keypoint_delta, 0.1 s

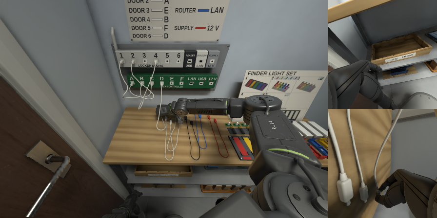R -22 481 527, -12 71 70, -99 0 -17, 2, tips 13 28 104, 14 48 106, 5 37 54, -8 34 49, -17 32 45. L -103 665 102, 39 92 -8, 28 -20 -94, 81, tips 13 10 103, 18 -89 104, 3 -90 105, -11 -90 102, -24 -88 86. Base. Head -24 40. Camera 1326, 0 64 76, 100 0 0

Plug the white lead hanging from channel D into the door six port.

R533472492508500500516500505t501511497i501489496m500501498r500501498l500501499 L500500500 B500500500 E500500
